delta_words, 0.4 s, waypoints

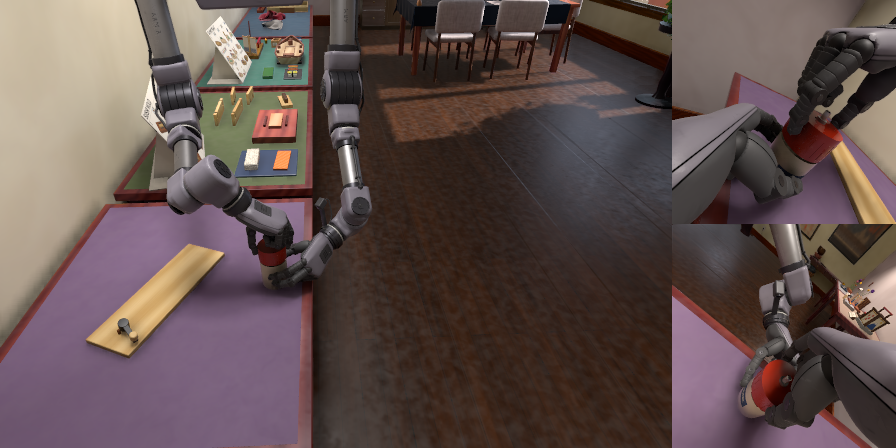R -148 601 761, -1 100 1, 99 1 14, 38, tips 13 9 124, 23 80 126, 5 43 72, -11 40 64, -27 38 57. L -145 666 764, -92 38 -6, -7 0 100, 54, tips 15 -14 124, 24 -83 125, 5 -83 126, -12 -43 56, -28 -40 51. Base. Camera 706, 0 58 82, 100 1 0

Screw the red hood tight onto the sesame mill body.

R left 3 near 2 tipnear 1 cw 38 open 2t501498500i500501500m500500501r500500501l500500502 L right 0 tipaway 0 close 15t505454484i499524495m499523495r500500500l500501501 B500500500
